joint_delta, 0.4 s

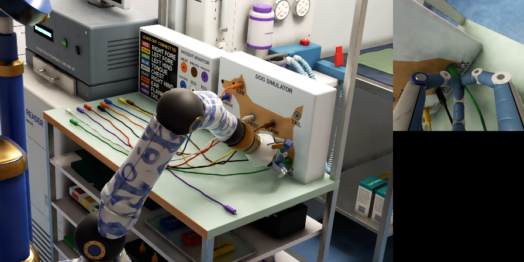R joints -137 -25 -119 113 -102 26 -87, 655 51 50, 81 0 -58, -58 -1 -81, 2, tips 0 -3 128, 9 7 132, -10 7 132. Torso joints 369. Base. Camera -536 -1068 842, 57 72 -40, 80 -60 5

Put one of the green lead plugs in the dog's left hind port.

R509507507509491497512498t500500501i493495496m507495496 B501500500
